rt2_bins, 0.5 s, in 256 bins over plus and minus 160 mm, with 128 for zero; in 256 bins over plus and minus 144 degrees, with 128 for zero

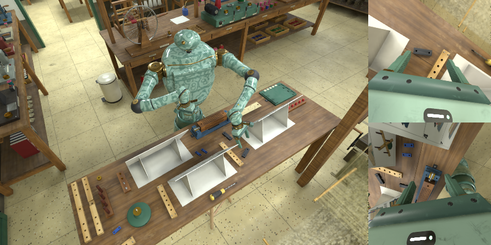R 395 -114 225, 10 10 -99, -67 -73 -14, 74. L 635 184 145, 37 26 -89, 58 -81 1, 91. Base. Camera 1347 -356 1279, -65 14 -74, 28 96 -6

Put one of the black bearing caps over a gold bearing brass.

0 151 53 174 119 120 142 84 125 142 84 128 128 131 45 128 128 128
